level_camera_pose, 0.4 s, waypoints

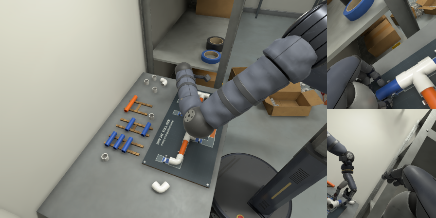R 466 549 736, -86 50 11, -50 -86 6, 96, tips 15 -12 123, 21 106 124, 4 106 125, -13 107 122, -28 104 102. L 131 672 751, 1 100 -1, -36 0 -93, 15, tips 15 -26 124, 15 -68 125, 6 -43 73, -10 -41 64, -22 -39 58. Camera 700, -1 73 68, 100 1 0
R616637434414550511450414506096t500500500i500500500m500500500r500500500l500500500 L533668438501600499464500407015t500500500i500500500m500500500r500500500l500500500

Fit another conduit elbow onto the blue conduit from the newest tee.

L532661435501600499469500405023t500506500i500495500m500500502r500500501l500499501
